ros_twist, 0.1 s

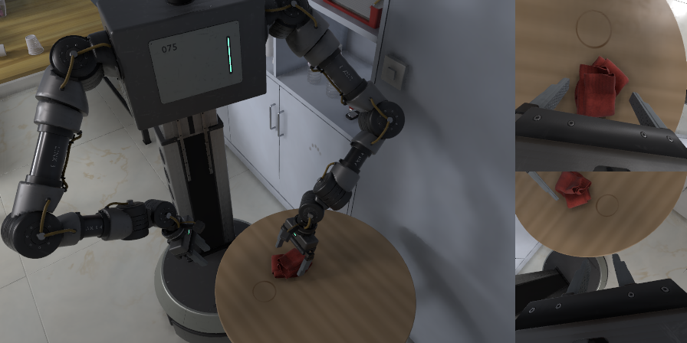R 284 -107 742, 22 42 -88, 88 -47 0, 41. L 355 139 664, 3 -34 -94, -99 -10 0, 110. Base. Camera 1042 -247 1818, -65 28 -70, 42 91 -3

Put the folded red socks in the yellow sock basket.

right_twist: {linear: {x: 0.000, y: 0.000, z: 0.000}, angular: {x: 0.00, y: 0.00, z: 0.00}}
right_gripper: {position: 0.041}
left_twist: {linear: {x: 0.004, y: -0.004, z: -0.093}, angular: {x: 0.00, y: 0.00, z: 0.00}}
left_gripper: {position: 0.110}
cmd_vel: {linear: {x: 0.000, y: 0.000}, angular: {z: 0.00}}
